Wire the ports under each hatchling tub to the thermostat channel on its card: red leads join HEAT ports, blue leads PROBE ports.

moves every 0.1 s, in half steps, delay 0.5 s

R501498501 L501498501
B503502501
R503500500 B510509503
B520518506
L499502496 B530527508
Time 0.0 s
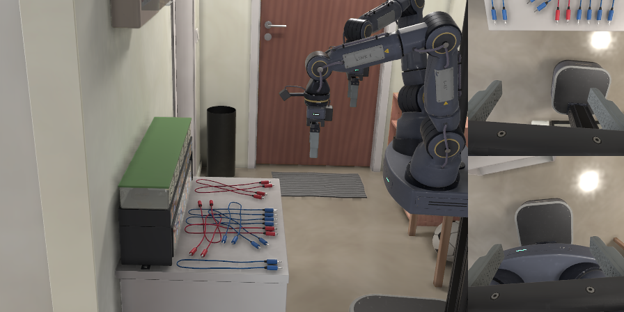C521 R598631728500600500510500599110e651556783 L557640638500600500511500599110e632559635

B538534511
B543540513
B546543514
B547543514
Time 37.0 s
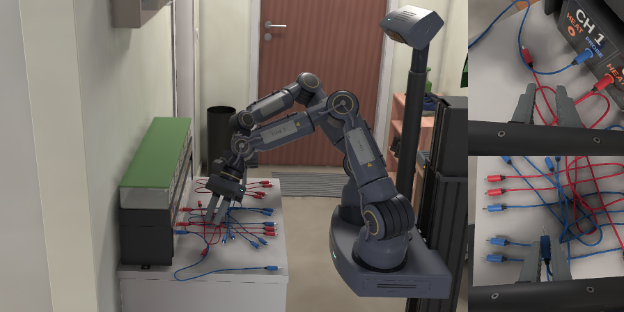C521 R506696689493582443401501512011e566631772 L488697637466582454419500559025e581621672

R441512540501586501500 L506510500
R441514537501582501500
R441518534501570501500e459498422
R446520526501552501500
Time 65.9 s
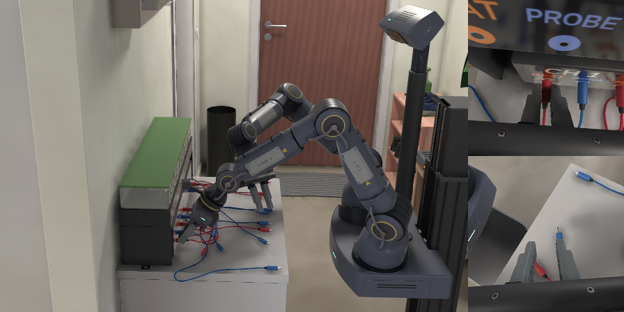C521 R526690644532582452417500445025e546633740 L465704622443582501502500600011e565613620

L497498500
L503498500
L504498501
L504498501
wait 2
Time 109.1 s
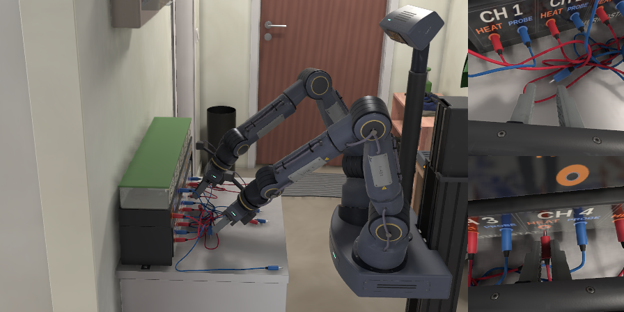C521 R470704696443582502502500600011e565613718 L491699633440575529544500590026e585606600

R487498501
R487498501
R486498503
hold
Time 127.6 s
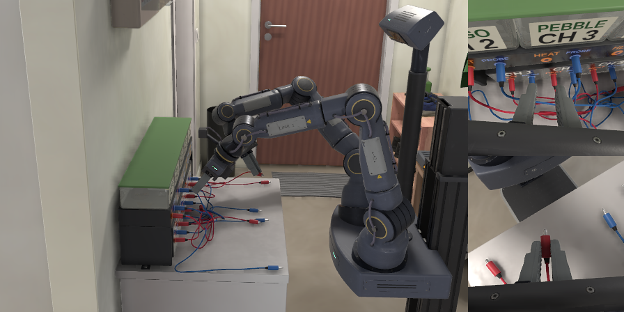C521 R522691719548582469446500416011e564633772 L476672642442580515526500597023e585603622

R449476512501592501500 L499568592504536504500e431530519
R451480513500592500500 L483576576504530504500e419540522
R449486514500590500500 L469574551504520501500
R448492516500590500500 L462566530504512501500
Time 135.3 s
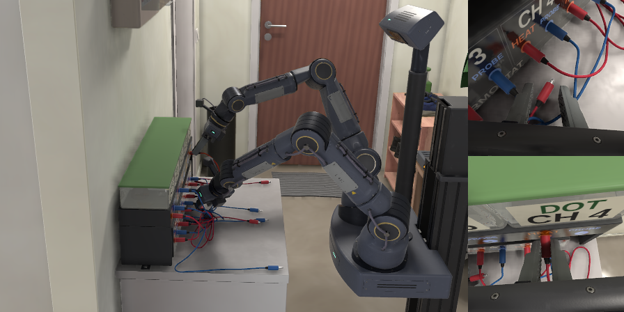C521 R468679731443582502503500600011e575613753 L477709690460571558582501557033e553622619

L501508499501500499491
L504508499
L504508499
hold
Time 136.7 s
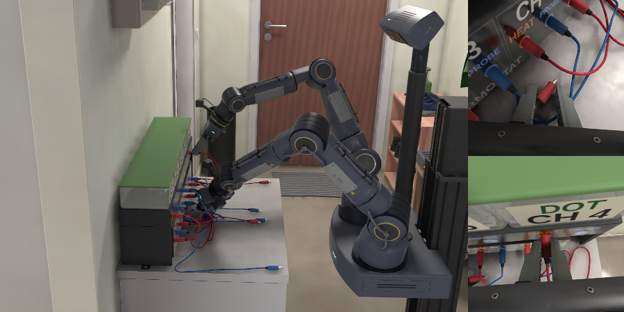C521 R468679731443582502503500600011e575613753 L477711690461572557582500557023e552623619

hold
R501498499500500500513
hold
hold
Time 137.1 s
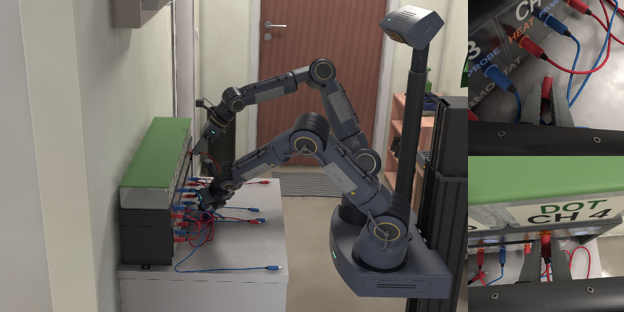C521 R468679731443582502503500600011e575613753 L477711690461572557582500557012e552623619

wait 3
R507492499500496500500 L501496499500496500500
R517480494500492500500 L501488499500492500500
R532470487500478500500 L506478500499488501500
R551468474500458500500 L507466501499482501500
R563470464500436500500 L510458501500476500500
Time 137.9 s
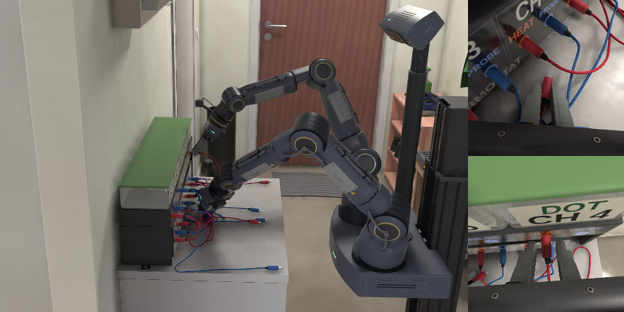C521 R468679731443582502503500600024e575613753 L477711690461572557582500557012e552623619

R569478456500420500500 L511452500500474500500
R573486452499410501500 L516446499500472500500
R578492450497406500500 L518444498500474500500
R578498450499406499500 L521448496500474500500
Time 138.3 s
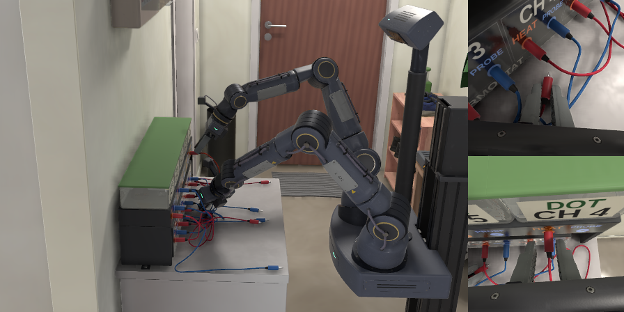C521 R471676730443582497495500600024e578612754 L477709690458572555579500561012e554621621

R573502452500408500500 L524452490500476500500
R573508452500404500500e463534534 L527452484500476500500
R573512454500406500500e451540530 L527454476500476500500
R572518456499406499500 L524458467500476500500
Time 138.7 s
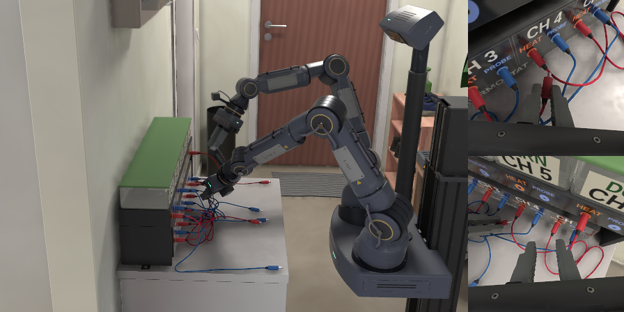C521 R485671722452582469445499583024e588612761 L479700690449572546567500574012e565612630

R569522456500404500500 L522464457500476500500
R563528459500406500500 L518470450499476501500
R559534460500408500500 L515474448499478501500
R556544463500410500500 L514478446500478500500
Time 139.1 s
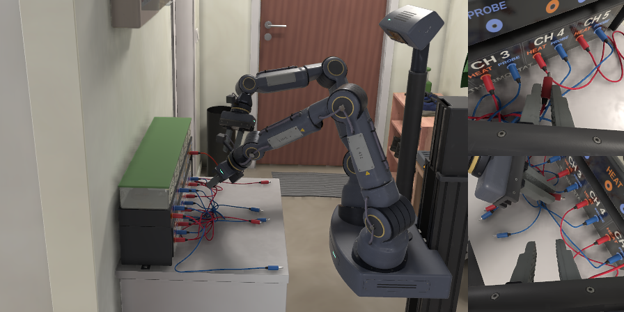C521 R500672712482582446405499530024e585616768 L484689688441572536553500585012e580606640

R554558463500410500500 L511480443500478500500
R544566470500424500500 L508484446499482499500
R534572477500442500500 L507488450499486499500
R521566487500464500500 L505490460500488500500
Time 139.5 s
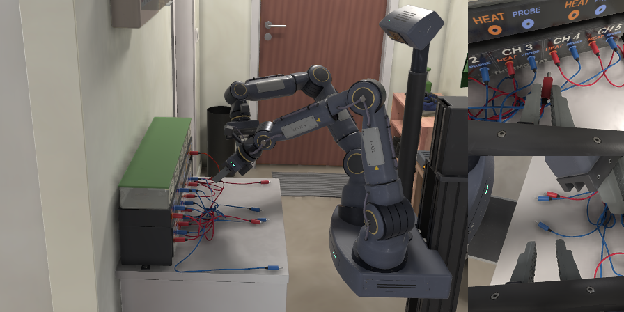C521 R515677703521582447407500462024e572625770 L489682680436572526537500593012e593603644

R511552494500482500500 L504492473500490500500
R506530497 L504496484
R501512499501500501500
hold
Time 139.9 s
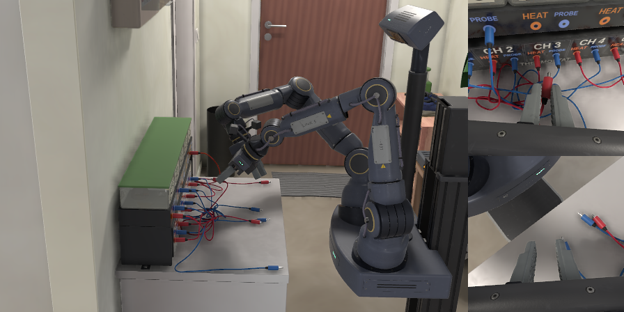C521 R525688696549582469447500415024e557635765 L491678669433572516523500597012e600603646

R501498499
hold
R499500496 L500498492500498500500
R489502489500498500500 L497498477500494500500
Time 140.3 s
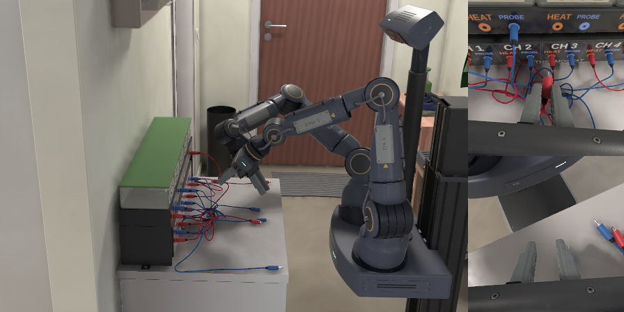C521 R528699695554581478463500407024e551640763 L492677663432573511516500599012e603602646

R479508482500494500500 L494498458500488500500e499502510
R469516472500492500500 L488498438500482500500
R470518473500492500500 L477498427500480500500
R477516477500494500500 L457500418500478500500
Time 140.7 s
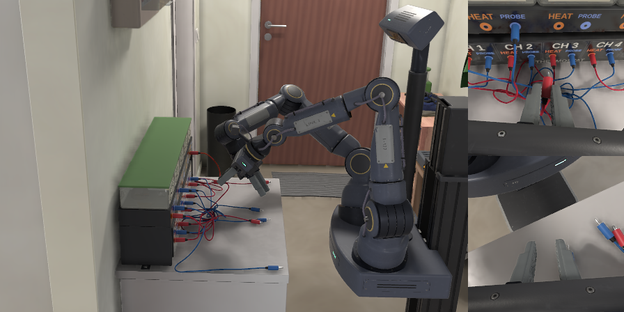C521 R528700695553582479462500407024e551640763 L492677663432572511516500599012e603602645

R487510487 L443504435500482500500
L438508461500488500500
L443508480
L459506493499498501500
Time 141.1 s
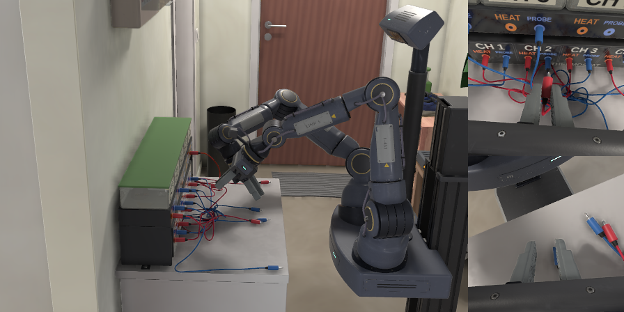C521 R523702690554582481466500406024e546643758 L489676653431573504506500600012e602603647

L476504499
hold
hold
hold
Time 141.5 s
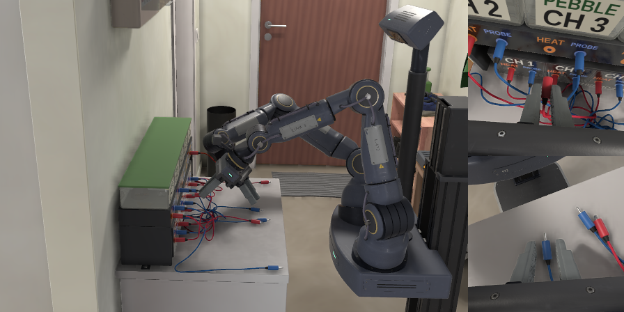C521 R520704688555582482468500405024e543646754 L477678642432573497495500600012e592605647

hold
hold
L497498500
L494498500
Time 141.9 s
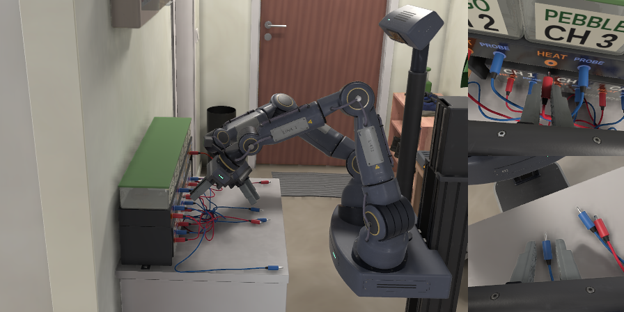C521 R520704688555582482468500405024e543646754 L472679641431573496495501600012e585607648

L492498500
L492498500
L492498500
L492498500
L492498500
L492498500
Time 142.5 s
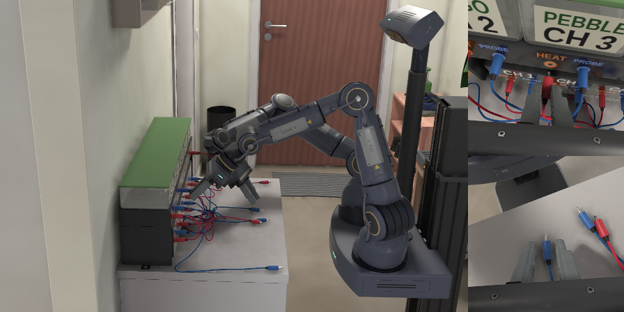C521 R520704688555582482468500405024e543646754 L472679641431573496495501600012e585607649

L492498500
L490498499
L489498500
L489496500
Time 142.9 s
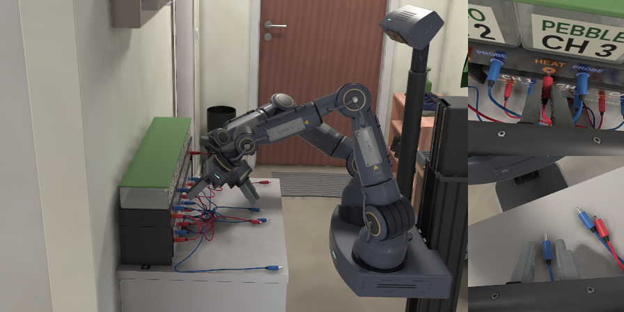C521 R520704688555582482468500405024e543646754 L469679641431573496495501600012e583608649

L489496500
L489496500
L489496500
hold
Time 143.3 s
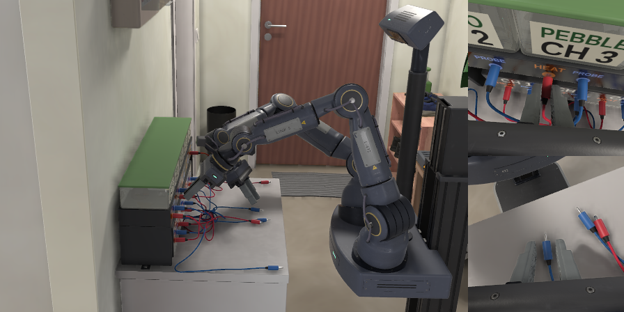C521 R520704688555582482468500405024e543646754 L468679641432573496495501600012e581608649

hold
R500512500500494500500 L496496499
R499524499500490500500 L503498500
R499530499500492500500 L504498499
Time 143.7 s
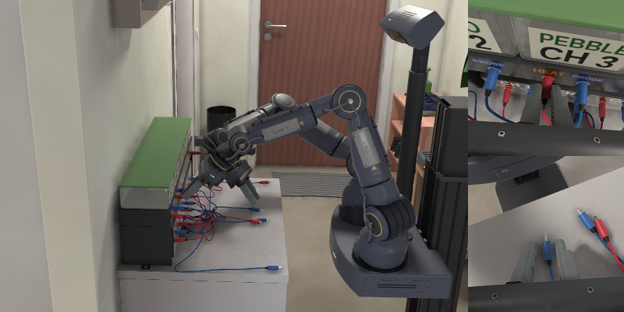C521 R521704688555582482468500405024e543646754 L467679641432574496495501600012e580609649

R501528499
R503520500501498501500
R503514500e494514503
hold
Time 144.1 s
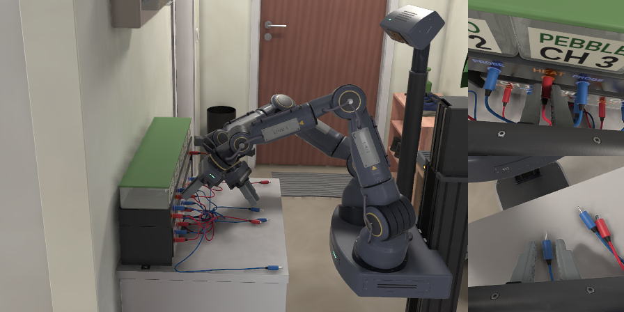C521 R520706688555582483471500404024e542646754 L467679641432573496495501600012e580609649

hold
R503502500500500500500
R503502500500500500476
hold
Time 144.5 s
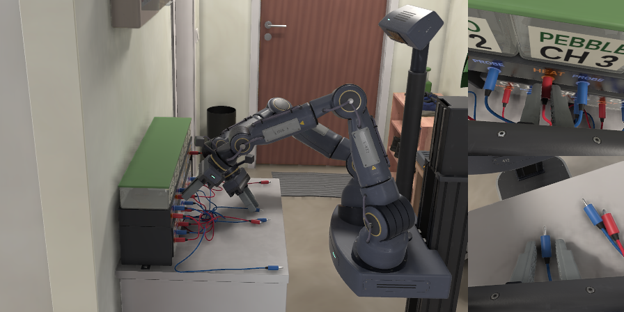C521 R520711688556582485474500404024e540649753 L467679641431573496495501600012e580609649

hold
hold
hold
hold
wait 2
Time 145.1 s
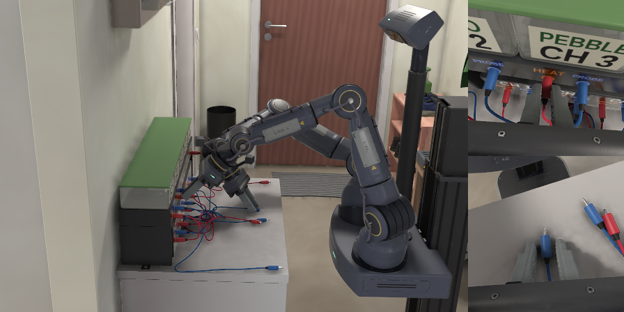C521 R520712688555582485474500403024e540650754 L467679641431573496495501600012e580608649

L504496499500500500513
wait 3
L503498500
hold
R503494500 L506492500500502500500
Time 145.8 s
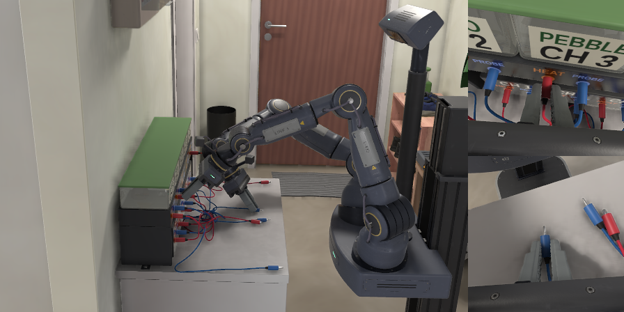C521 R520712688555582485474500403011e540650754 L467679641431573496495500600012e580608649

R503478500500502500500 L516480499500506500500
R500452500500508500500 L533472498501518499500
R496430504500518500500 L551468500500538497500
R489416506500534500500 L566470501499558496500
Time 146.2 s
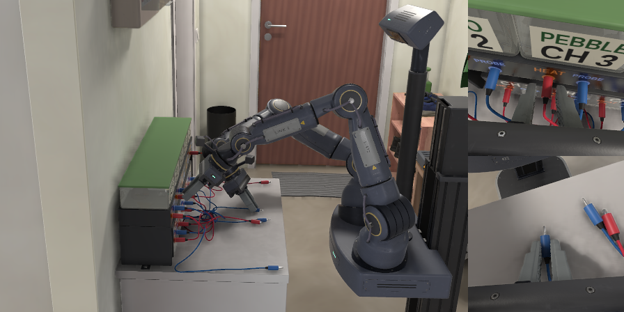C521 R520712688555582485474500403011e540650754 L467679641431573496495500600025e581608649

R482412510500554500500 L575480501499574496500e535482351
R473418513500572500500 L579486500499584496500e526498368
R469432517500582500500 L581490501499586496500
R466444520500586500500 L582496502497588497500
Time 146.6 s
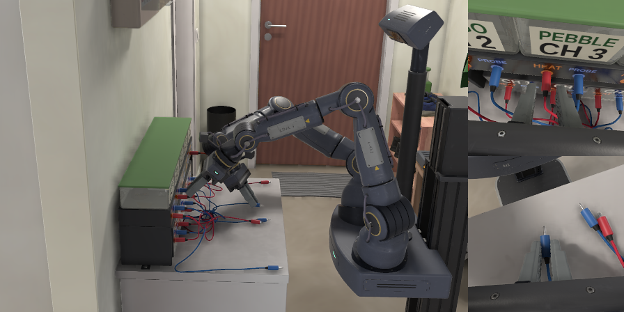C521 R520705688555582483470500405011e541648754 L471675642432573503505500600025e584606644

R465454521500588500500 L581502501496590496500
R463464523500588500500 L578506498496590496500
R458468526500590500500 L578512498496590496500
R456472527500590500500 L575518498494590497500
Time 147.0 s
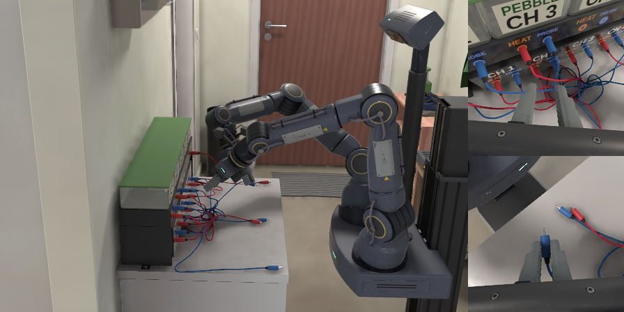C521 R515688691542582462433500426011e550638760 L487671642445575536556501583025e592601615

R456476527500590500500 L572524495493590499500e449512517
R456482530500590500500 L568532494494590500500e448512521
R456488530500590500500 L564538493494590500500
R455492531501592501500 L557548491494582500500
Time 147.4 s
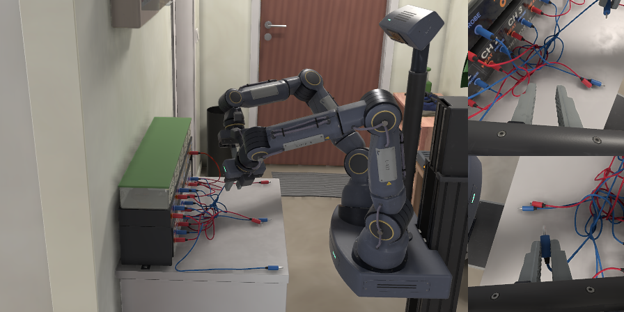C521 R507679695511582444402500481011e566627767 L503672642478578559594501533025e592603606

R455498531501588501500 L544554493496564501500
R453502533500590500500 L531554494499546501500
R452506534500590500500 L517544497499524501500
R449510531501582499500 L507528499499508501500
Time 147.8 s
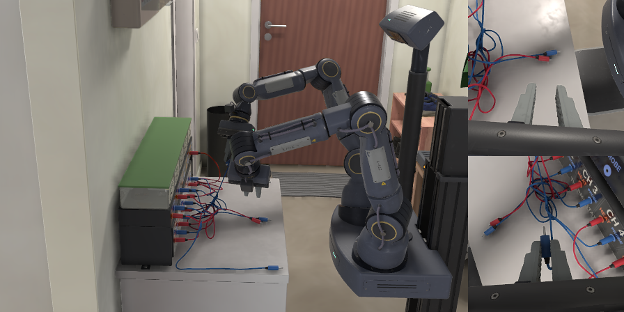C521 R497675701474582449411501545011e581616765 L518677641518580557595501469025e583605608

R445514527501570501500 L503512500
R452518520501550501500
R465516513500528500500 L501498501500500500500
R477510506500512500500e472512494
